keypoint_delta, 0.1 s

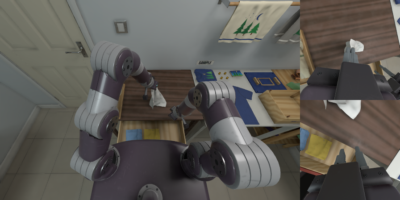R 159 748 356, -6 94 33, 78 -17 61, 31. L 16 622 503, 21 87 45, 91 0 -41, 2. Base. Head 0 57. Camera 1630, 0 84 54, 100 0 0

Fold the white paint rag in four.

R500500500500500500500500500 L497463473496501496505501493 B500500500
